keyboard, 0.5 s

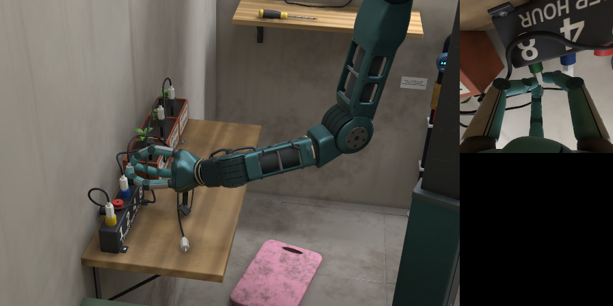R -200 854 1305, -99 0 17, -12 -71 -69, 4, tips 0 -5 146, 17 10 152, -6 3 149. Base. Camera 955, 1 53 85, 100 -2 0

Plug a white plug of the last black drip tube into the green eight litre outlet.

> r11 z33
